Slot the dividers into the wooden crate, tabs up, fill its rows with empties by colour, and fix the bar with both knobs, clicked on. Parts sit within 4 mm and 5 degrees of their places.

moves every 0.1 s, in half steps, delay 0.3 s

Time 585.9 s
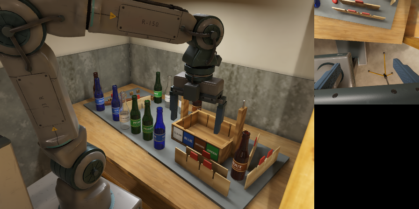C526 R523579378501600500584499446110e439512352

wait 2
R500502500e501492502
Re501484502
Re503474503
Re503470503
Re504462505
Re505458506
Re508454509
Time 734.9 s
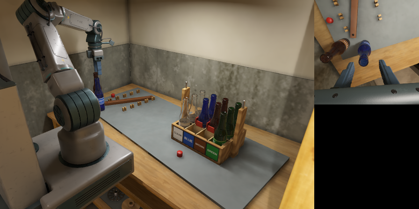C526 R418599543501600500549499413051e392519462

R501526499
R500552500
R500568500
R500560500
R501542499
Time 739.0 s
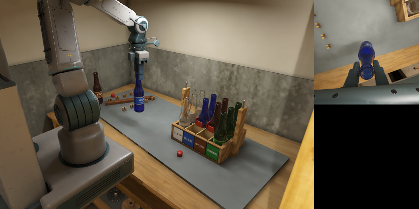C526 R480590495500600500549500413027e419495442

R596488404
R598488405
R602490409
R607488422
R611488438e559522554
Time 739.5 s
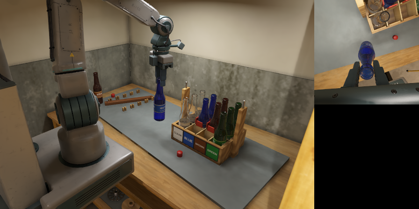C526 R504587470500600500549500413027e432491433

R609490475500500497500
R601492508
R578494531
R550494535
R522496523
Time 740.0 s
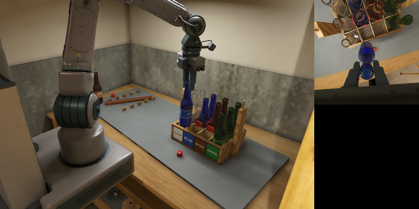C526 R531585456500600500550500413027e447494442

hold
hold
R500498500
R500500500
R499512501
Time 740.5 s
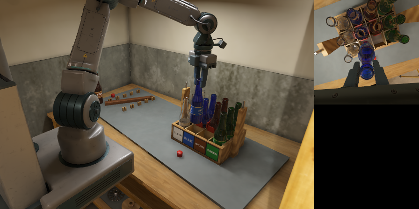C526 R540584461501600500549500413027e456500451

R497526500499500499500
R497542500
R497552500e508514521
R500562500e514518526
R501570499e520520526
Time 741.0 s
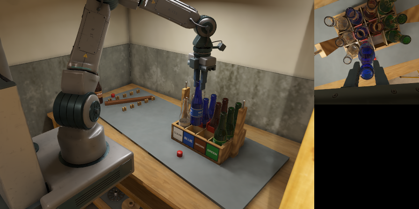C526 R540588461502600499549499413027e456500451

R500570500e521522522
R500564500e519522520
R500550500e516516518
R500534500e512510511
R500516500e506506505
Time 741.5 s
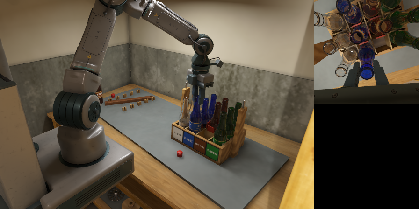C526 R540604461502600499549499413027e460505457

Re501502501
hold
hold
R499500499501500499511
hold
R500500500500500500500
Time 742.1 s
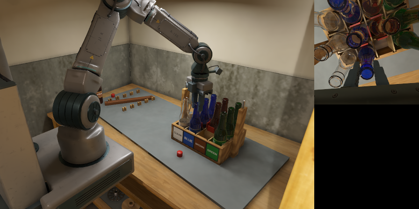C526 R540611461502600499549499413027e463508460

hold
hold
hold
hold
hold
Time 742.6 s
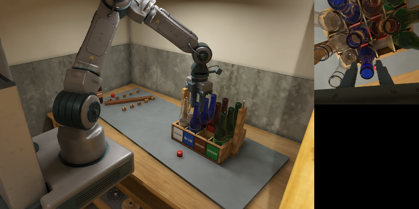C526 R540611461502600500549499413038e463507460

R500476500
R499448501
R490418508
R477410519e454470474
R451426539e440472477
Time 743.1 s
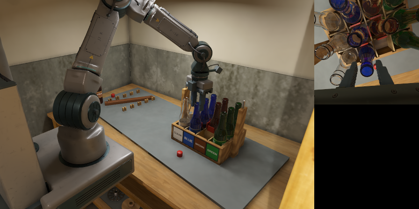C526 R540608461502600500549499413038e462507459

R426454560e431478483
R407482575e429482486
R399500581499500501503e432488492
R396508584e436494496
R395508585500500503503e436498499
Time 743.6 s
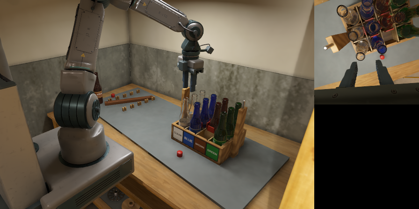C526 R529591471502600500549499413038e450500453

R395506585e439502501
R395508585501500501503e442504504
R396508584e445508507
R396508584500500500503e447512511
R396506584e448518515
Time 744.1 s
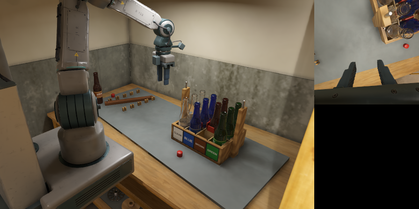C526 R502592492501600500549499413047e433498452

R395508585e450522519
R395508585500500503500e451524521
R396508584e454528523
R396506584e454532526
R396506584501500501503e454536526
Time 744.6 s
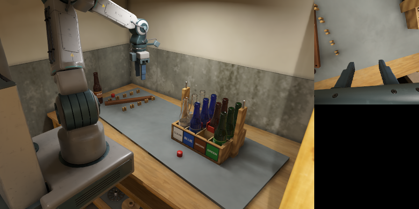C526 R472594516501600499549499413050e416503456

R395506585e457538529
R396508584e462542533
R395508585e465546536
R398508585e468550538
R398508585e474554541
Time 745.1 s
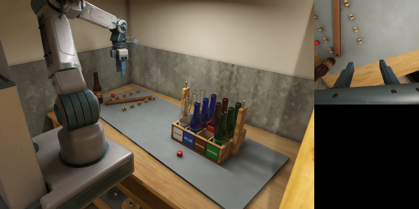C526 R448596535501600500549500413053e407511462

R397508582e479558543
R403506579e486562544
R413506572e493560543
R433504555
R455504537
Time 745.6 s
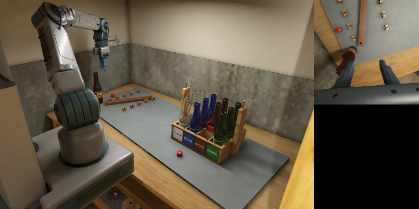C526 R422598557501600500549500413053e399524472

R478500518
hold
R500498500
hold
R500504500500498500500
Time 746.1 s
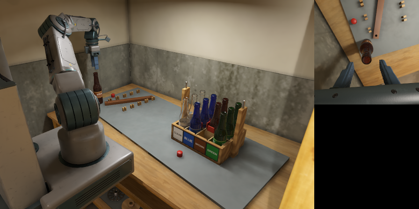C526 R409599567500600500549500413053e399535480

R500526500
R500552500
R500566500
R500562500
R501542499
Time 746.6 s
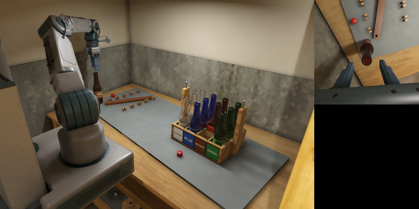C526 R409602567500600500550500413053e399536480

R500522500
R500508500
hold
hold
R501498499500500500460
